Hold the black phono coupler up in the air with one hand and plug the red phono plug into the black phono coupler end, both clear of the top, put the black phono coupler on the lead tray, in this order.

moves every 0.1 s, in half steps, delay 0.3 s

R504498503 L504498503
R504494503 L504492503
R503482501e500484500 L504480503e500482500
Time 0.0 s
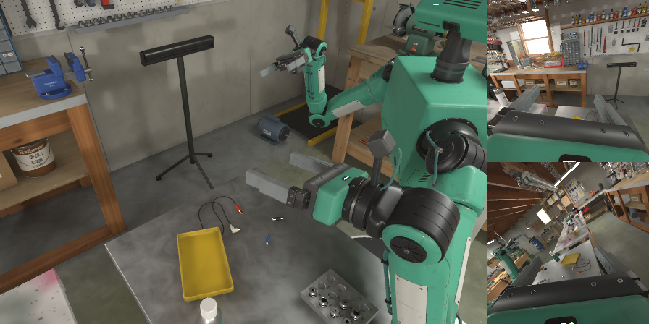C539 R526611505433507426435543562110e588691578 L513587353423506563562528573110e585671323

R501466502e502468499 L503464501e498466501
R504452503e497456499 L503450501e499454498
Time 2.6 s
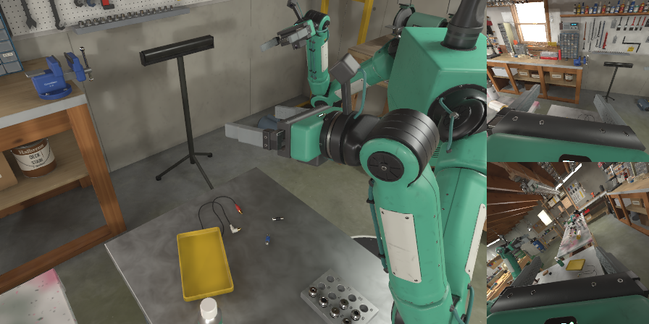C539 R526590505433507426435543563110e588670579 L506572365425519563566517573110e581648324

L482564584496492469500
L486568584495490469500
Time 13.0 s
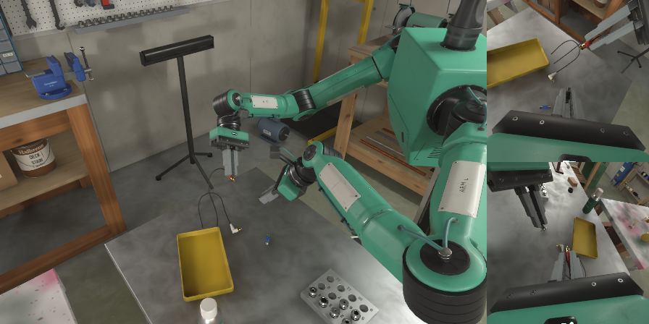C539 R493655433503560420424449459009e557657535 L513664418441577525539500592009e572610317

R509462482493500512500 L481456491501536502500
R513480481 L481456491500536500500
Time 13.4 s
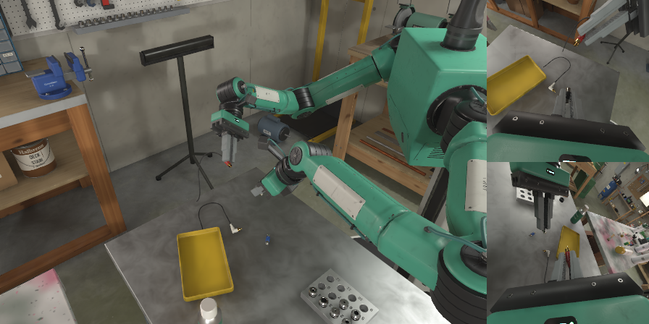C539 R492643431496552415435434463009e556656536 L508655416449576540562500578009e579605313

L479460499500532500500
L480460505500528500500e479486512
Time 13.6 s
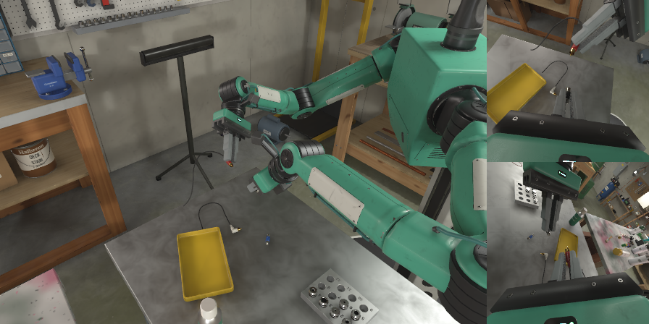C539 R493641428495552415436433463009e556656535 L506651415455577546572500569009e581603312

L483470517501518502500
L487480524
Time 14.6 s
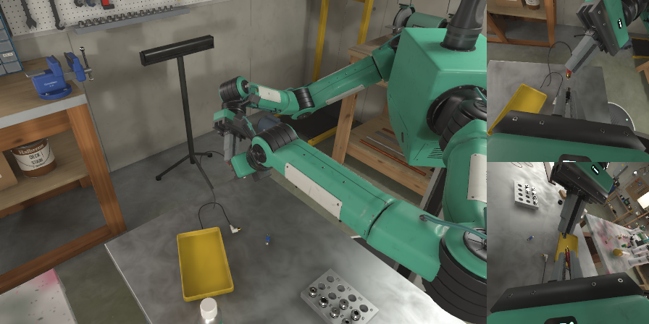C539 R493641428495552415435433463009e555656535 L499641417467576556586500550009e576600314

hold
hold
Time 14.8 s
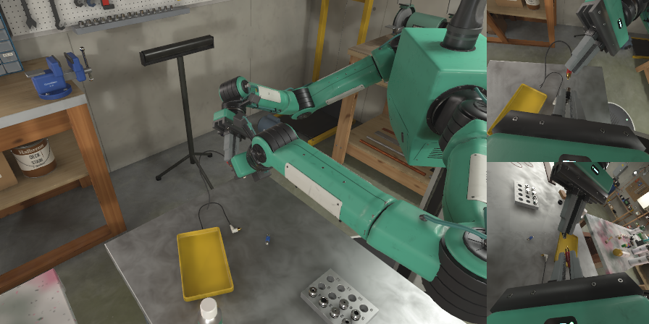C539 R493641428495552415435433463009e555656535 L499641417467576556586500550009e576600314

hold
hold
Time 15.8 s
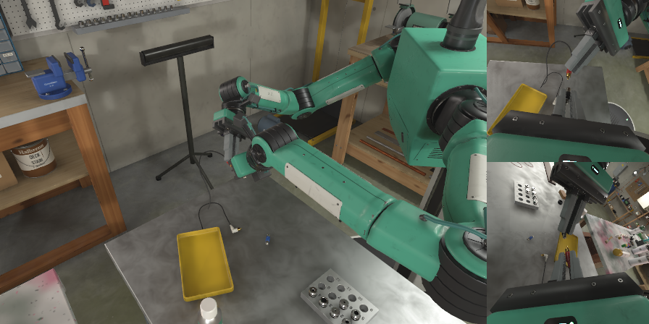C539 R493641428495552415435433463009e555656535 L499641417467576556586500550009e576600314

hold
hold
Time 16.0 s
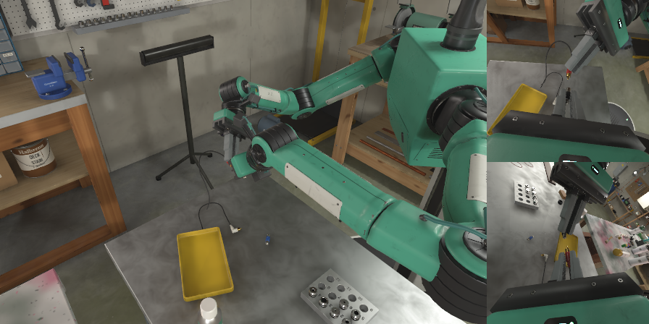C539 R493641428495552415435433463009e555656535 L499641417467576556586500550009e576600314

hold
R511498495
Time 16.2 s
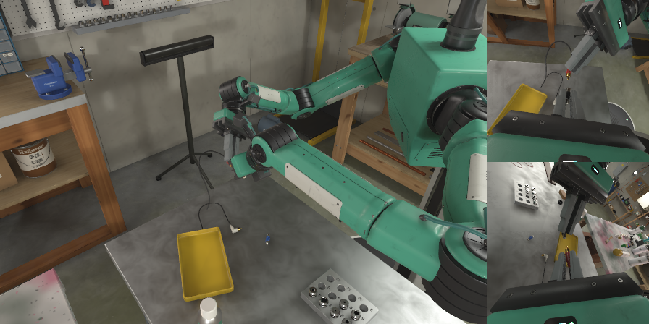C539 R493641428495552415435433463009e555656535 L499641417467576556586500550009e576600314

R517496490
R518496487
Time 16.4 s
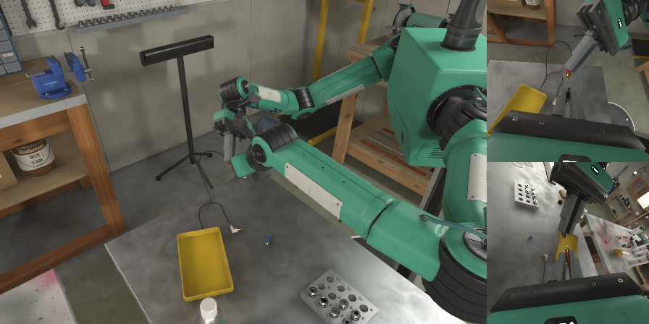C539 R493641428495552415435433463009e555656535 L499641417467576556586500550009e576600314

R515498489
R509498491
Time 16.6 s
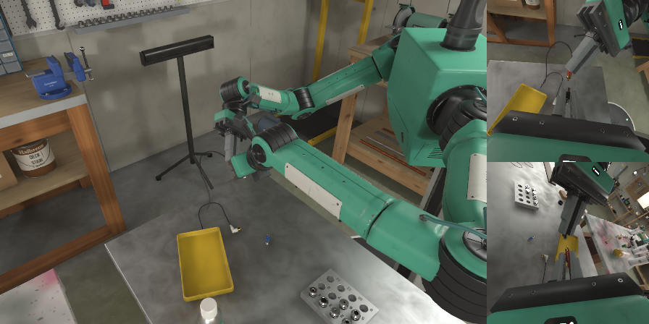C539 R494641427495552415435433463009e556656535 L499641417467576556586500550009e576600314

R507498492
R507498492e502502486
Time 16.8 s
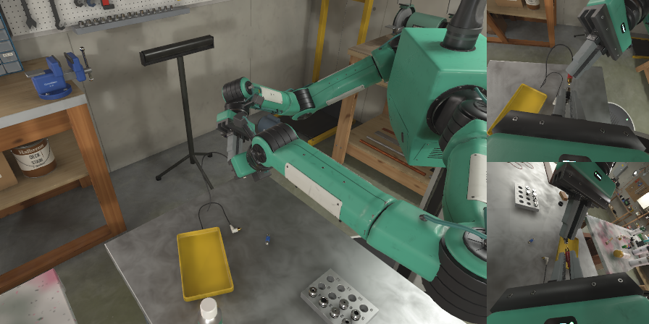C539 R496641425495552415435433463009e556656534 L499641417467576556586500550009e576600314

R508498494
hold
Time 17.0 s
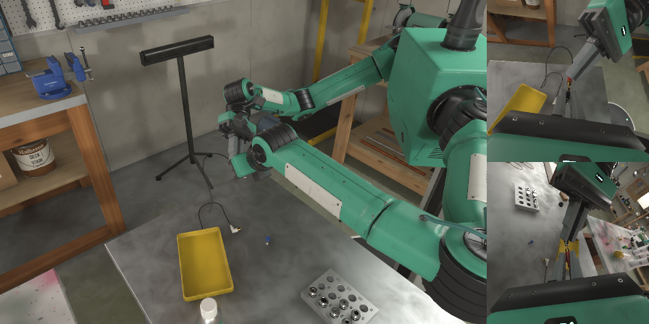C539 R497641424495552415435433463009e556656534 L499641417467576556586500550009e576600314

L503496505500500500500
hold
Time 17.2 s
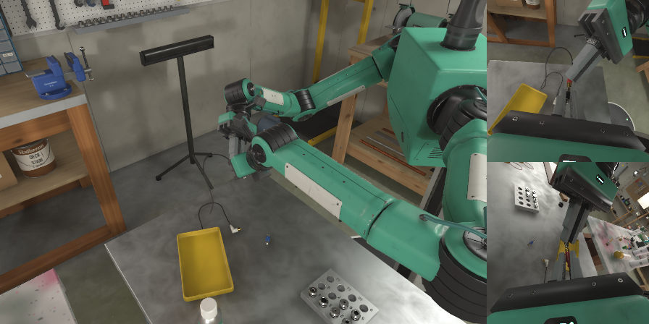C539 R497641424495552415435433463009e556656533 L499641417467576556586500550009e576600314

hold
hold
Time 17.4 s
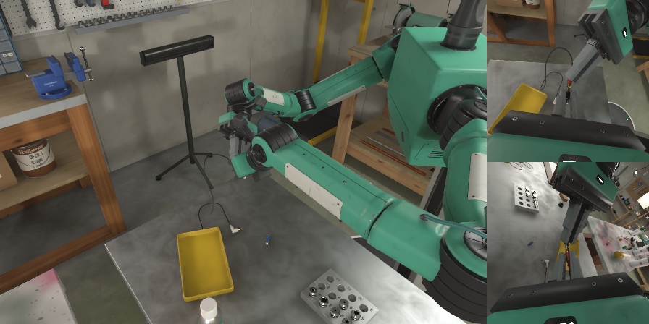C539 R497641423495552415435433463009e556657532 L500641417467576556586500550009e576599314

R507498492
R511498486
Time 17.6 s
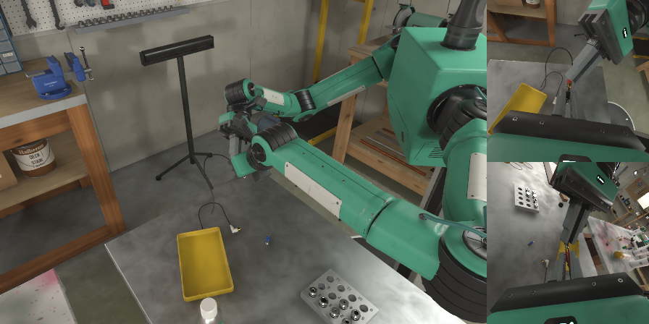C539 R497641424495552415435433463009e556657532 L499641417467577555586500551009e576599315

R514498482
R516500482
R516498482
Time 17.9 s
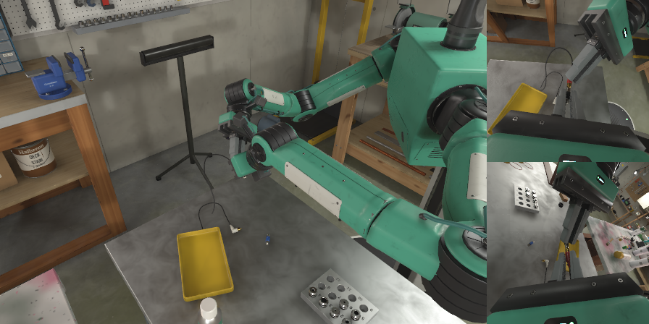C539 R497641423495552415435433463009e556657532 L500641417467577555586500551009e576599315

R514498482 L500496509
R512498483
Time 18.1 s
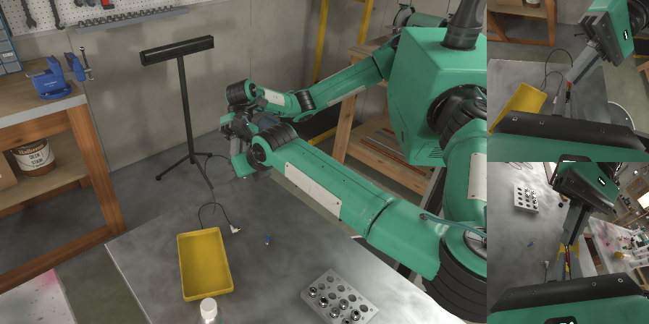C539 R498641422494552415435433463009e556657532 L500641417468577555586500551009e576599314

R510498489
R505498497
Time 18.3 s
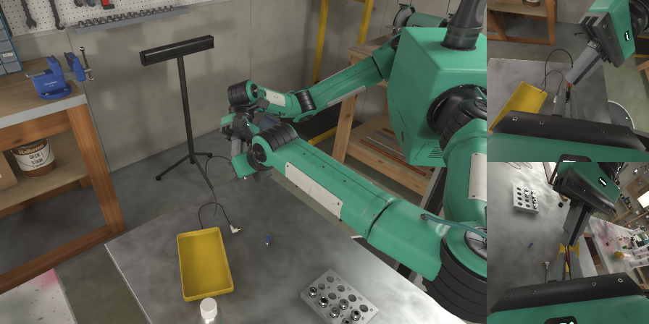C539 R498641421494552415435433464009e556657531 L500641416468577555586500551009e577599314

R503498505
R498498510
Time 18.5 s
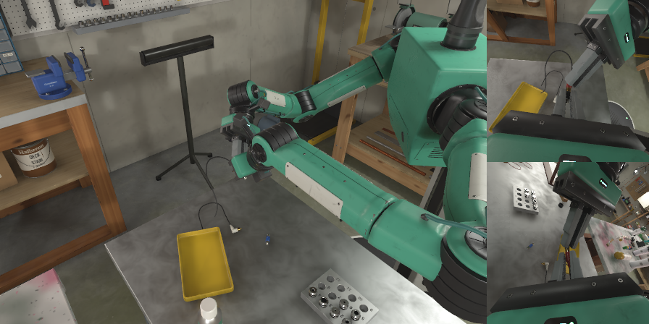C539 R499641420494552415435433463009e556657531 L500641416468577555586500551009e577599314

R496500511
hold
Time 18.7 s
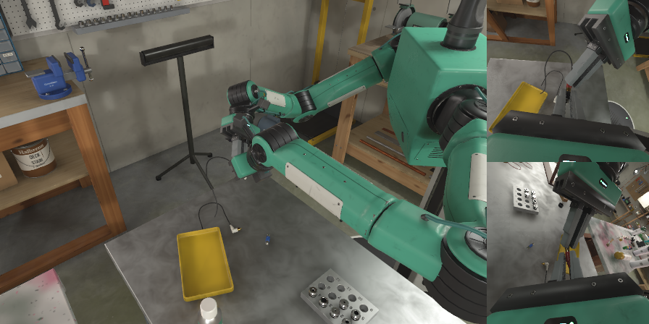C539 R499641420494552415435433463009e556657531 L500641416468577555586500551009e577599314

R501500506
R501498506
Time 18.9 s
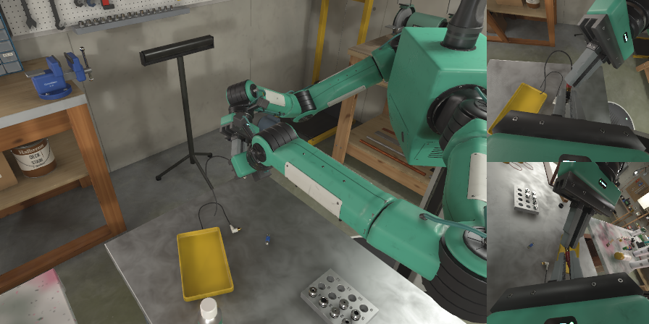C539 R498641421495552415436433463009e556657531 L499641417467577556586500550009e576599315

hold
hold
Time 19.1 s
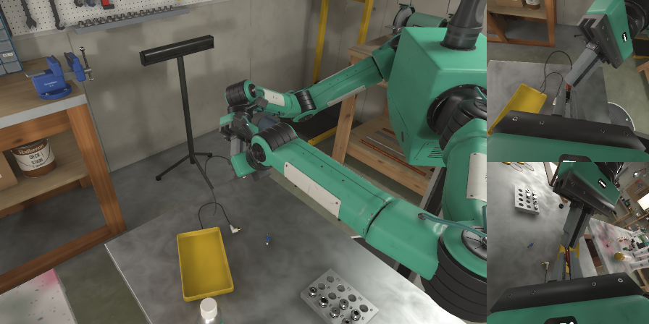C539 R498641422495551414435433463009e556657531 L499641418467576556586500550009e576599315

hold
hold
R501498502
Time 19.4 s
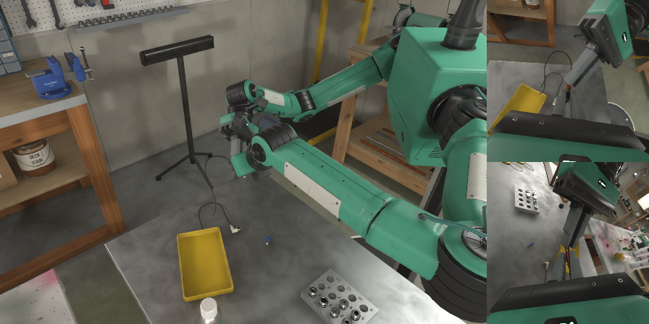C539 R498641422495551414436433463009e556657532 L499641418467576556586500550009e576599315

R504498500500500500525
R504498500
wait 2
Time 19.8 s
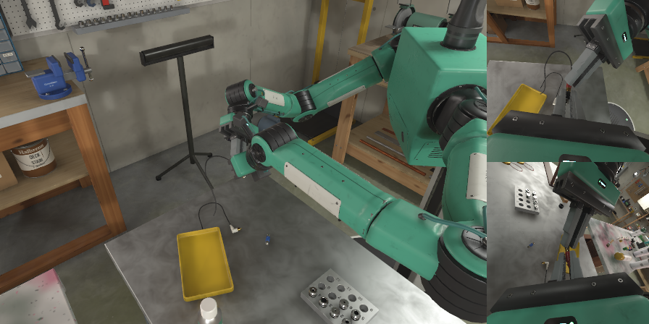C539 R498641422495552414435433463009e556657531 L499641417467576556586500550009e576599315

hold
hold
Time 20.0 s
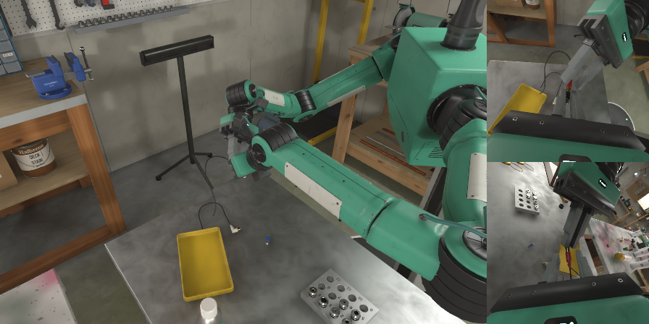C539 R498641421496552414435433463034e556657531 L499641417467576556586500550009e576599315

R501488522
R497478546 L500498500
R490472569 L494498487500492500500
R483472583e500492542 L484500470500482500500
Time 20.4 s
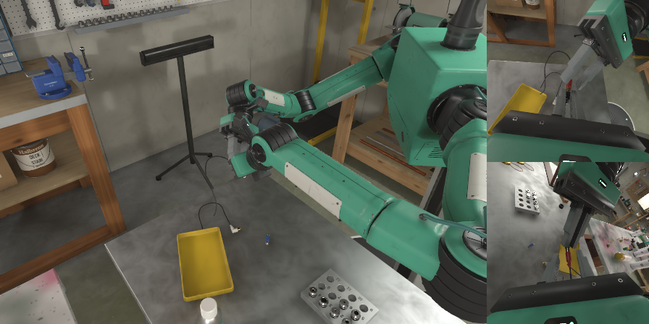C539 R498641421495552414435433463034e556657531 L499641417467576556586500550009e576599315

R473478588e499490540 L475500450498474501500
R466486584e500488538 L468502436498468501500
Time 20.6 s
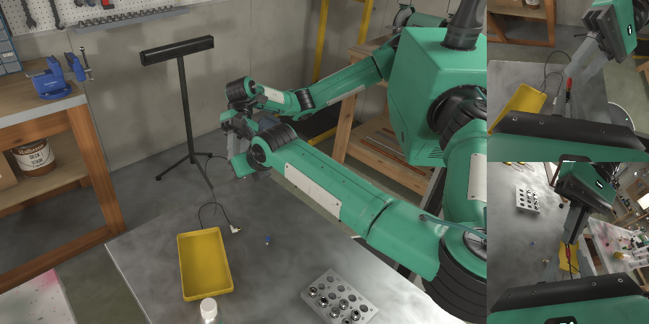C539 R498639426495552414435433463034e556656535 L499641417467576556586500550009e576599315

R470490569e498488529 L465502430500466500500
R480494551 L465502430500466500500
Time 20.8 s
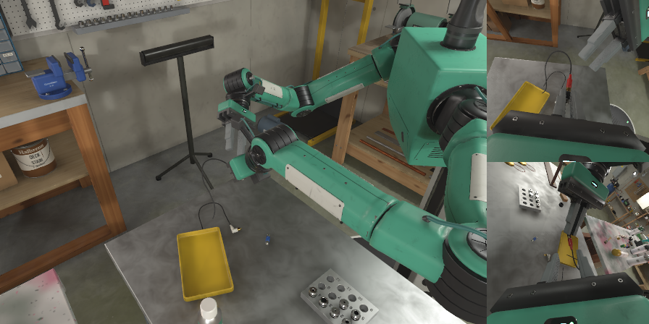C539 R496636435495552414435433463034e556655540 L497641414464576554583500556009e578600314

R490496527 L465502430498466501500
L466502432498466501500
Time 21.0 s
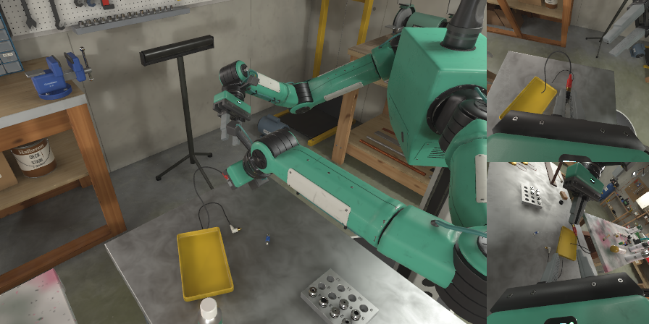C539 R492635444495551414435433463034e556654544 L494642407458576549576500565009e581600312

L469510437498468501500
R503498501 L473520446497472499500
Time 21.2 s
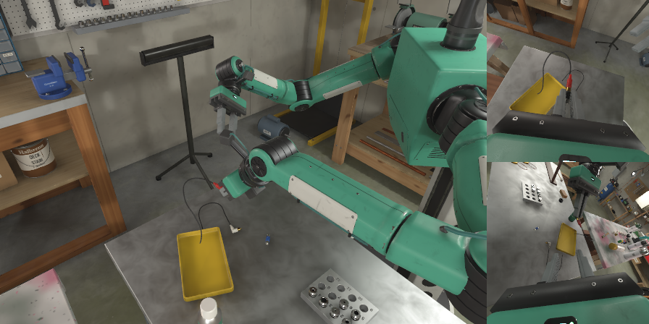C539 R490634449496551414435433463034e556653547 L489642399452576544567500574009e583600311

L480532456499476498500
L484542466500482500500
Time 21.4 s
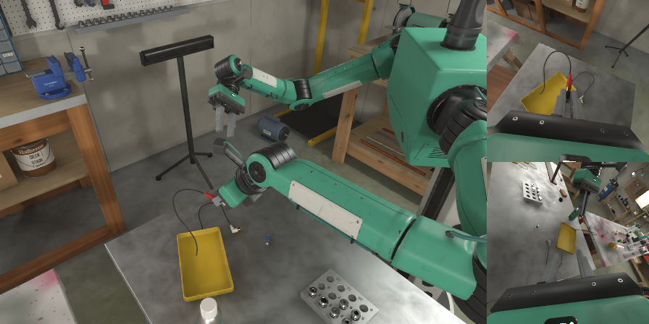C539 R489634451495551414435433463034e556653547 L485642391447576537557500582009e585601310

L491556476499488503500
L496566486498492501500e492510502
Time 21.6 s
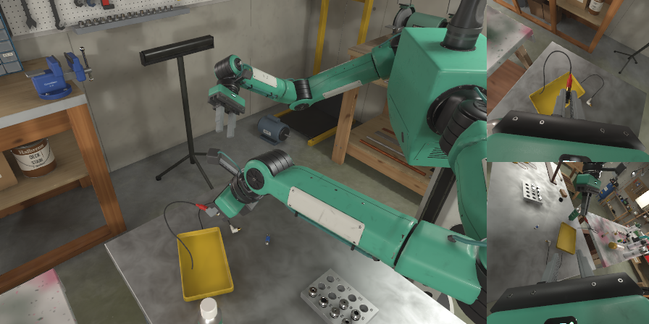C539 R489634450495551414435433463034e556653547 L482645385444577530548500588009e585601310

L502576495500496500500e485510507
L502580499e485512507
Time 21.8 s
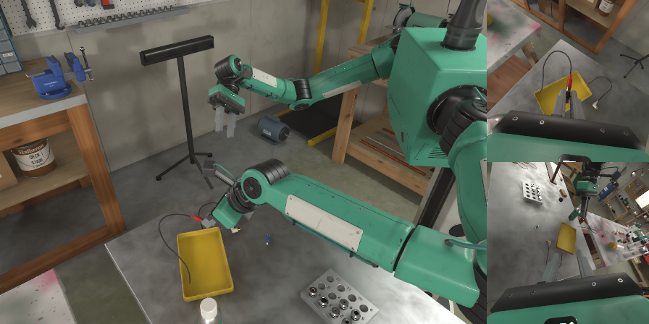C539 R489634451495551414435433463034e556653547 L480650381442577527541500591009e586602310

L503584501
L505582502
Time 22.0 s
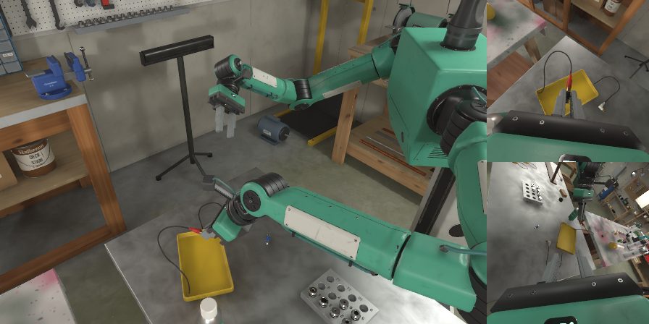C539 R489634450495551414435433463034e556653547 L479657379441577524538500592009e585604310

L505568502
L503546501
